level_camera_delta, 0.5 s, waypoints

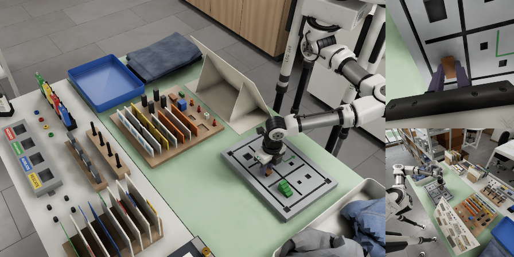R 277 1089 851, -1 100 0, 82 0 58, 23. Base. Camera 1138, 0 71 70, 100 0 0

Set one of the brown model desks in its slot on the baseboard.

R500500500500500499511
